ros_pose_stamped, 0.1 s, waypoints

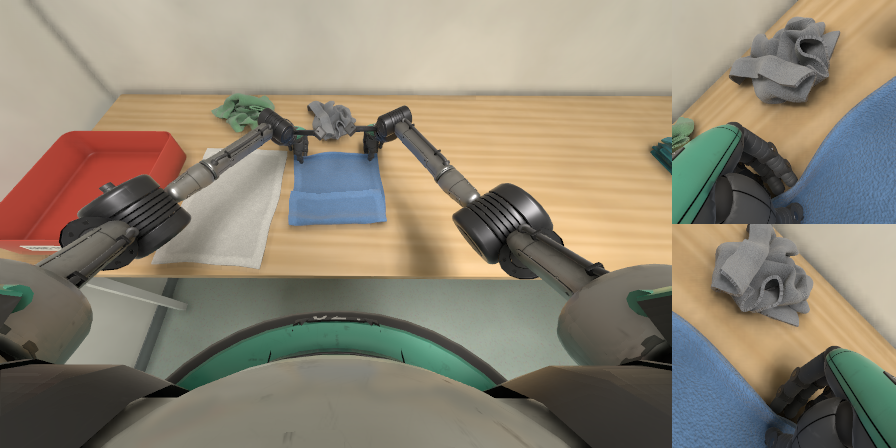R 668 -109 817, 0 0 -100, 99 13 0, 14, tips 14 31 124, 21 58 125, 4 62 125, -13 58 122, -27 64 109. L 655 113 817, 1 -1 -100, -99 13 -1, 14, tips 15 -31 125, 21 -60 126, 4 -61 125, -12 -60 122, -27 -65 110. Base. Head 0 57. Camera 92 0 1355, 49 0 -87, 0 -100 0
right_pose: {position: {x: 0.6678, y: -0.1089, z: 0.8165}, orientation: {x: -0.659, y: -0.752, z: 0.001, w: 0.002}}
right_gripper: {position: 0.0143}
right_thumb: {thumb_x: 0.0143, thumb_y: 0.0306, thumb_z: 0.1239}
right_index: {index_x: 0.0209, index_y: 0.0578, index_z: 0.1250}
right_middle: {middle_x: 0.0040, middle_y: 0.0620, middle_z: 0.1251}
right_ring: {ring_x: -0.0127, ring_y: 0.0579, ring_z: 0.1220}
right_little: {little_x: -0.0275, little_y: 0.0641, little_z: 0.1093}
left_pose: {position: {x: 0.6552, y: 0.1132, z: 0.8170}, orientation: {x: -0.658, y: 0.753, z: -0.004, w: 0.000}}
left_gripper: {position: 0.0142}
left_thumb: {thumb_x: 0.0146, thumb_y: -0.0313, thumb_z: 0.1247}
left_index: {index_x: 0.0214, index_y: -0.0603, index_z: 0.1257}
left_middle: {middle_x: 0.0044, middle_y: -0.0609, middle_z: 0.1252}
left_ring: {ring_x: -0.0123, ring_y: -0.0600, ring_z: 0.1217}
left_little: {little_x: -0.0275, little_y: -0.0653, little_z: 0.1096}
base: {forward: 0.0000, left: 0.0000, turn_left: 0.000}
head: {pan: 0.002, tilt: 0.999}

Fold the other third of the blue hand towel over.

right_pose: {position: {x: 0.6650, y: -0.1099, z: 0.8141}, orientation: {x: -0.658, y: -0.753, z: 0.006, w: 0.007}}
right_gripper: {position: 0.0081}
right_thumb: {thumb_x: 0.0154, thumb_y: 0.0336, thumb_z: 0.1239}
right_index: {index_x: 0.0209, index_y: 0.0538, index_z: 0.1250}
right_middle: {middle_x: 0.0040, middle_y: 0.0570, middle_z: 0.1251}
right_ring: {ring_x: -0.0127, ring_y: 0.0519, ring_z: 0.1220}
right_little: {little_x: -0.0275, little_y: 0.0591, little_z: 0.1093}
left_pose: {position: {x: 0.6524, y: 0.1152, z: 0.8135}, orientation: {x: -0.658, y: 0.753, z: -0.002, w: -0.002}}
left_gripper: {position: 0.0049}
left_thumb: {thumb_x: 0.0146, thumb_y: -0.0364, thumb_z: 0.1247}
left_index: {index_x: 0.0214, index_y: -0.0543, index_z: 0.1257}
left_middle: {middle_x: 0.0044, middle_y: -0.0559, middle_z: 0.1252}
left_ring: {ring_x: -0.0123, ring_y: -0.0550, ring_z: 0.1217}
left_little: {little_x: -0.0275, little_y: -0.0593, little_z: 0.1096}
base: {forward: 0.0002, left: 0.0000, turn_left: 0.000}
head: {pan: 0.006, tilt: 0.994}
